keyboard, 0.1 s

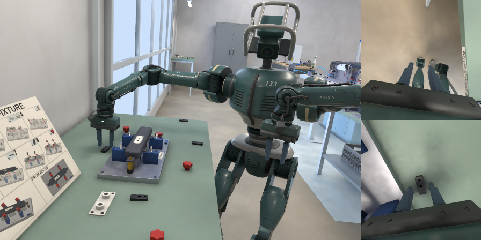R -285 453 1134, 0 100 0, -99 0 17, 40. L 338 359 871, 0 100 0, -82 0 57, 38. Base. Camera 482, 2 28 96, 100 -7 0

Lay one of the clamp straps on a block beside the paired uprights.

R> f5
